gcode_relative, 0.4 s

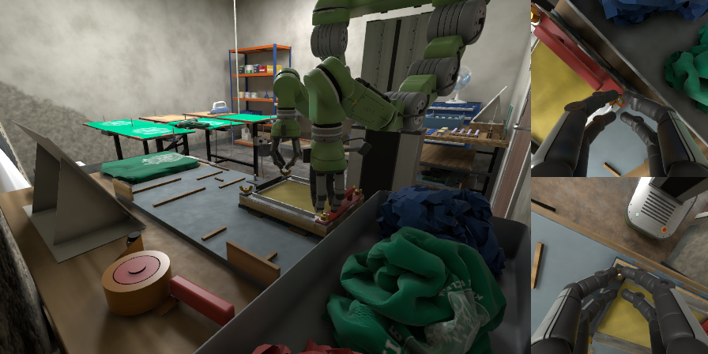R 400 -160 106, 0 0 -100, -46 89 0, 4, tips 18 -10 146, 18 11 147, -18 9 147, -18 -12 147. L 589 91 105, -10 0 -100, 73 68 -7, 4, tips 18 11 147, 18 -9 147, -18 -12 148, -18 9 147. Base. Camera 1073 334 356, -71 -62 -33, -65 76 -1

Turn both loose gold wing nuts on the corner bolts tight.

T1 G91 G1 X35.1 Y-34.3 Z28.6 A0.2 B-3.3 C-1.6 S28.8
T1 M100 (thumb) 0.0 -14.6 0.0
T1 M100 (index) 0.0 13.9 0.2
T1 M100 (middle) 0.0 14.3 -0.1
T1 M100 (ring) 0.0 -13.5 0.3
T2 G91 G1 X-18.2 Y30.0 Z39.7 A-0.3 B-5.5 C4.5 S26.5
T2 M100 (thumb) 0.3 12.6 -0.4
T2 M100 (index) 0.0 -13.3 0.3
T2 M100 (middle) 0.0 -13.1 -0.1
T2 M100 (ring) 0.0 13.1 0.2
